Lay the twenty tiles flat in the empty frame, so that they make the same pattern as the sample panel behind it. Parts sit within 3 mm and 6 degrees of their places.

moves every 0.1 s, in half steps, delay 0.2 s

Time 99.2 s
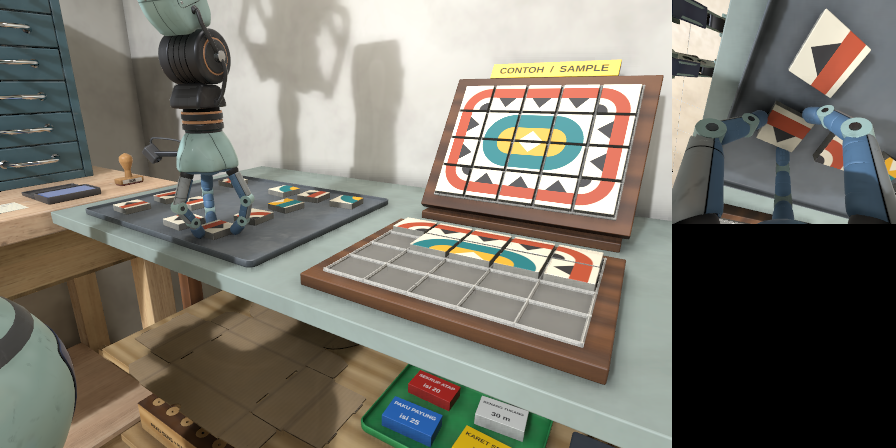C518 R451555406500600500561500579048t500471645i530515646m470515646e433416368

hold
R500496500
R500486500
R506468499i470487486m530487487
R512454496
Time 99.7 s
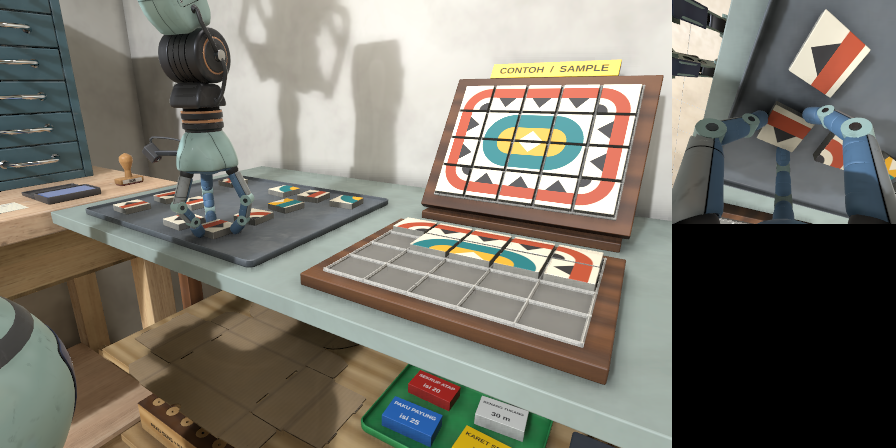C518 R451554406500600500561500579048t500471645i530516646m470516646e433416368

R531452491
R553458483
R575470478
R591482474498498499500i469488486m531488486
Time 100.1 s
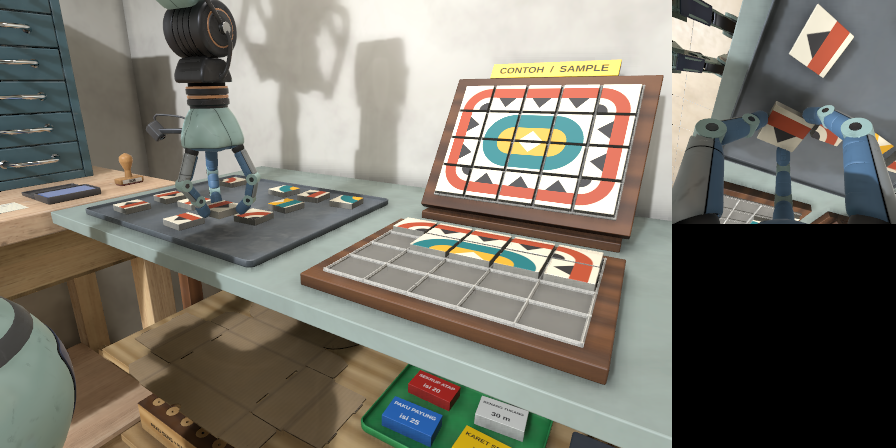C518 R456545405500600500561500579048t500472645i530516646m470516646e431412361

R597492473
R598498471
R598500471
R599500469501498498500i469488486m530489487
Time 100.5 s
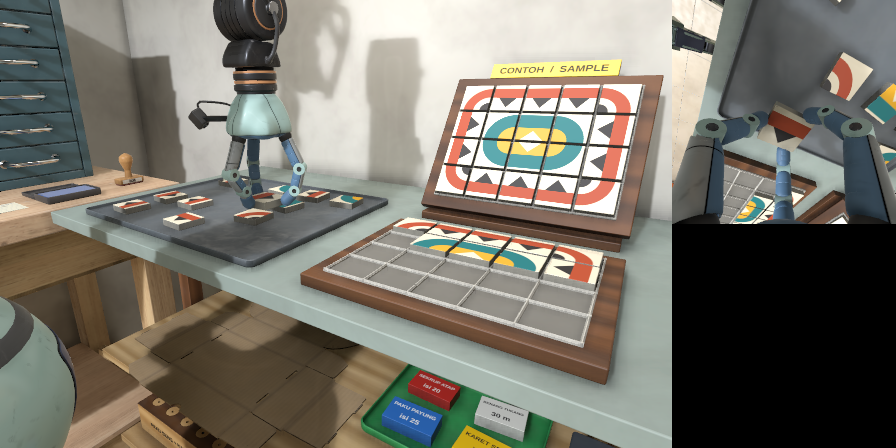C518 R476542400500600500560500580048t500472645i530516646m470516646e436412358

R596502470
R595504472498498499500
R595510472
R591514474499498497500t500515494i469489486
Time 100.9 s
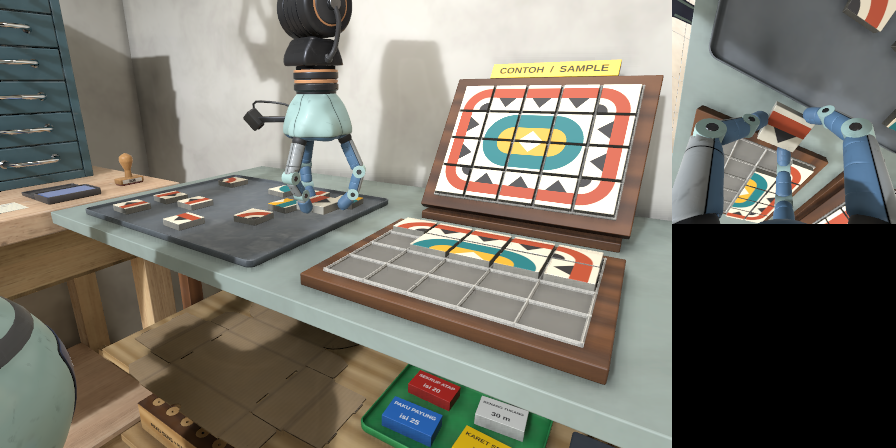C518 R497542394499600501559500581048t500472645i530516646m470517646e446416358

R576514479
R557514484
R535512489
R521510492
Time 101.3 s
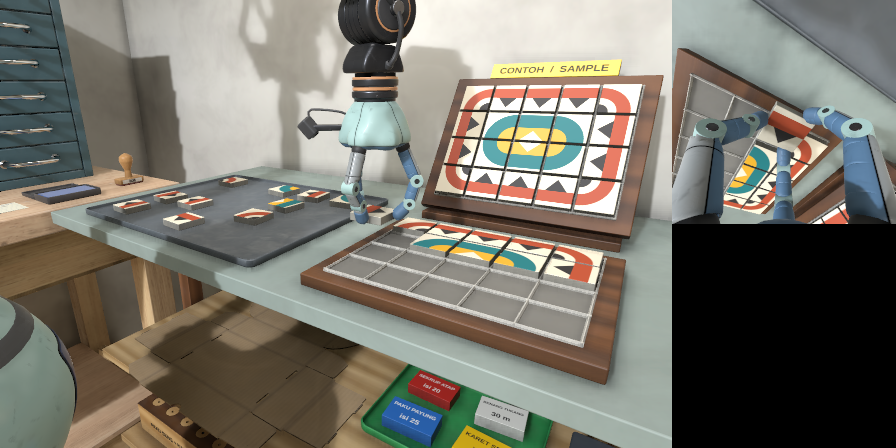C518 R515545389500600500558500581048t500472645i530516646m470517646e458422358

R511504497
hold
R500500500
hold
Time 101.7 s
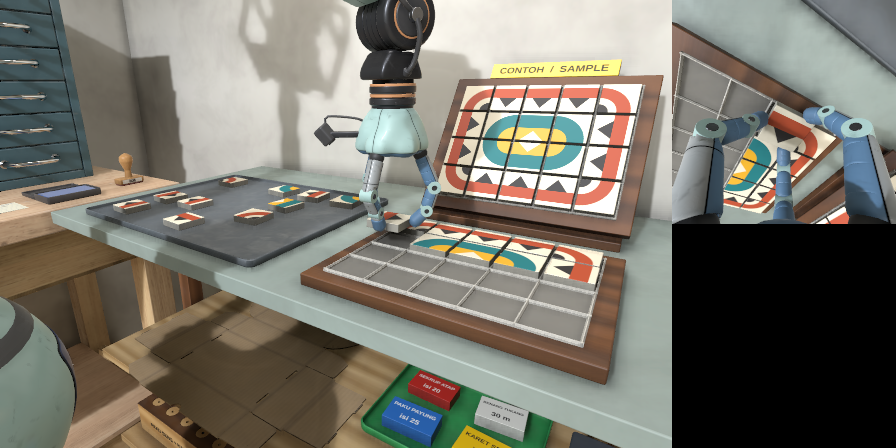C518 R519547388500600500558500581048t500472645i530516646m470517646e462425358

hold
R498508499t500514495i469490486m531490487
R497514501
R497516501
R500516500t500510496i477490491m523490491
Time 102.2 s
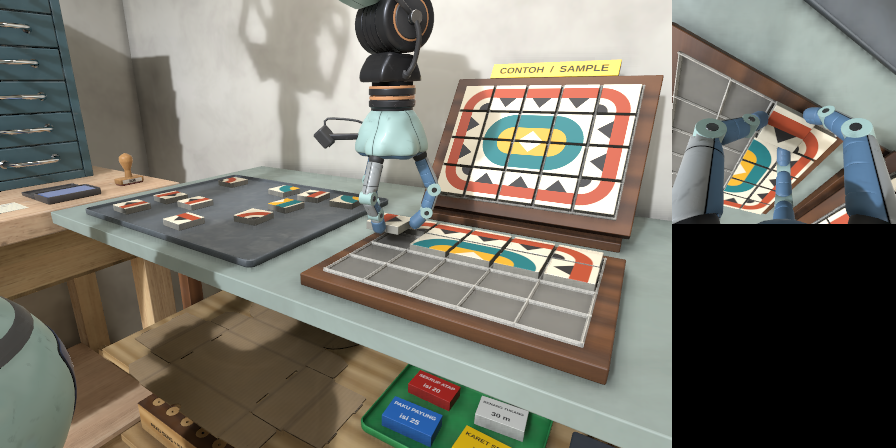C518 R519547388500600500558500581048t500472645i530516646m470517646e462425358

R500512500t500503499i491497498m509497498
R500508500t500499500i501500500m499500500
Rt500497500i502502500m498502500
R498500499497500501500t500495500i504502500m496502500
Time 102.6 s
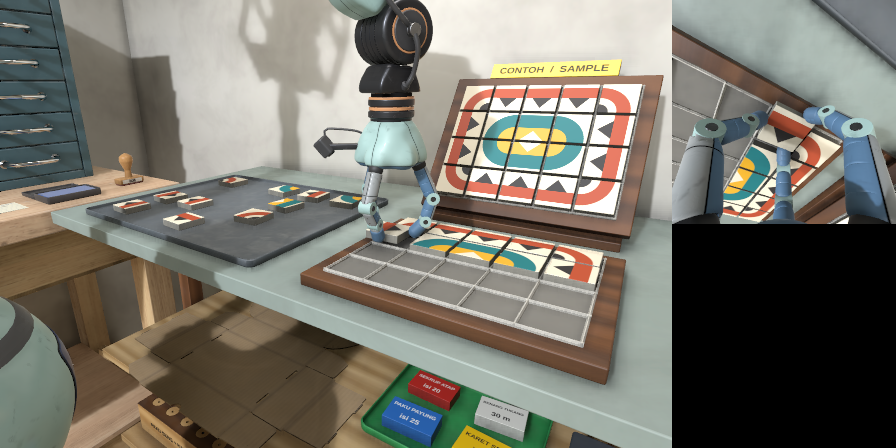C518 R519551388500600500558500581050t500471645i530517647m469517646e463427359

R497490498490500496500i503502500
R493482496484502492500i502501500
R493486489487502494500t500497501i500501500m501500500
R493494481494500499500t500496501m501500500
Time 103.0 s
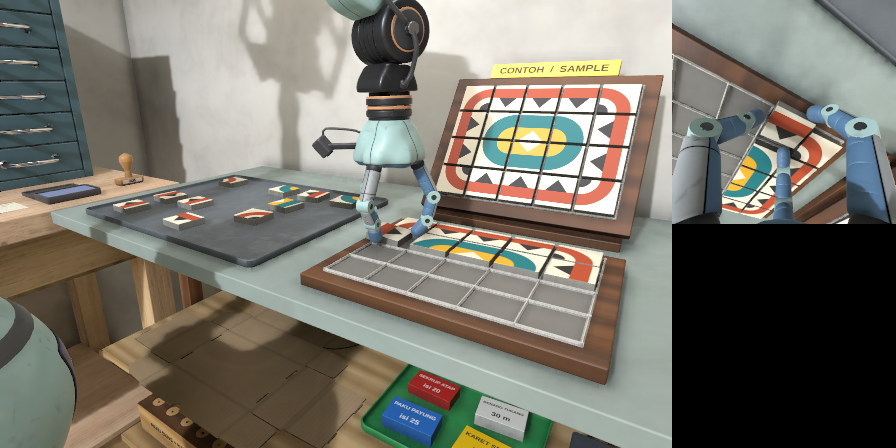C518 R519550387502600496558502581058t500466645i534519647m466519647e463427360

R501500479t500496501
R510500483
R513500487
R512500491t500499500
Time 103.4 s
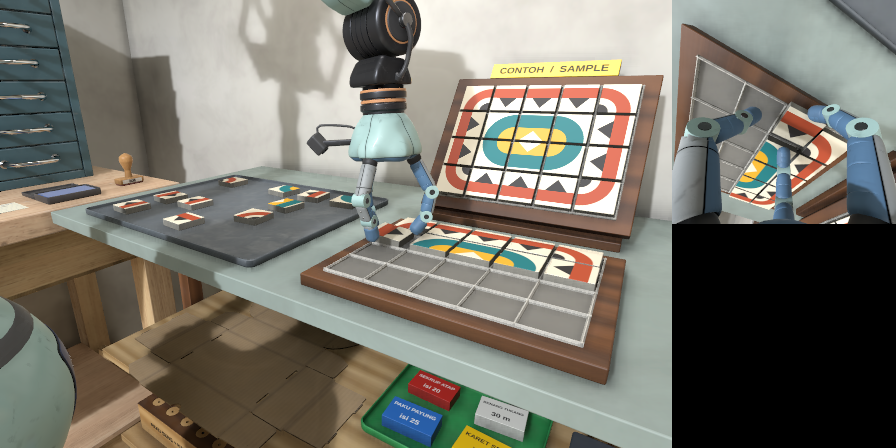C518 R518549384504600491559505581061t500463646i534520647m466519647e460425359

R509500494
R506500494
R504492498
R503486499
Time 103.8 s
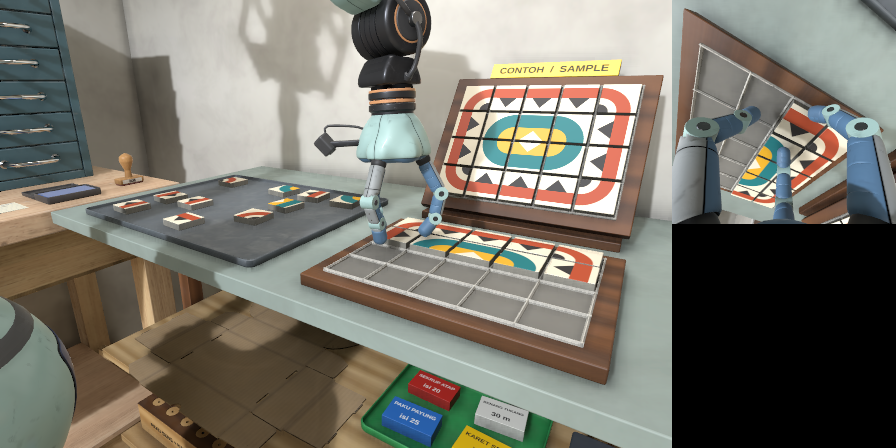C518 R520549382504600491559505581062t500461646i534520647m466519647e462426359

R501490498
hold
R500500500
hold
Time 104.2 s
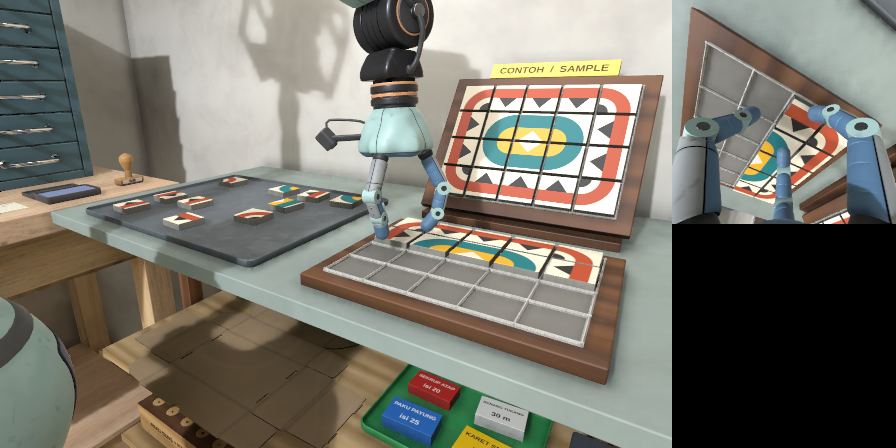C518 R521547381504600491559505581062t500461646i534520647m466519647e461425358

R500498500t500498500i501501500m499501500
R496490502500498500500
R490484505500494500500
R475482510502488501500
R459484517501480503500
R444488526501472503500
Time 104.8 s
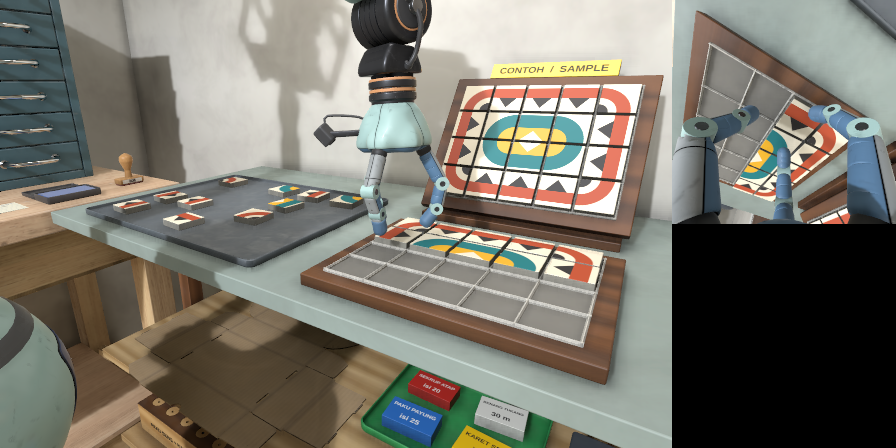C518 R520545382504600491558505581064t500460646i535520647m466520647e460424358

R431494532501466503500
R424498535500462504500
R424498535501462506500
R424500535501462506500
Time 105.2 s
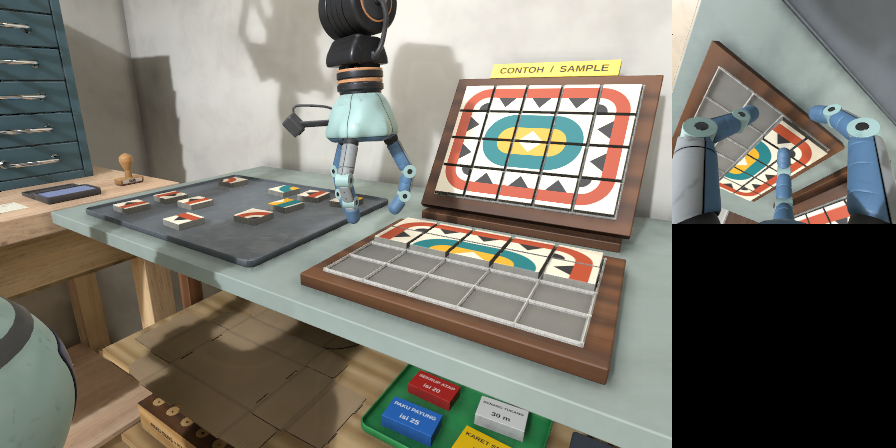C518 R508542387504600493540505592064t500459646i535520647m465520647e452419358

R422500534502462504500
R425500534502462504500
R425500534502462504500
R425500534501462503500
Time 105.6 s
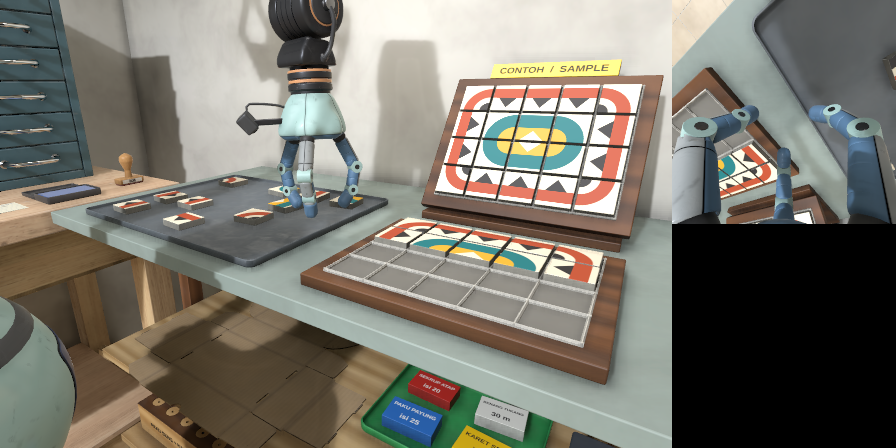C518 R491542394503600494512505599064t500459646i535520647m465520647e444416359

R424500535501462503500
R422500534501462506500
R424500535502462504500
R425502534502462504500
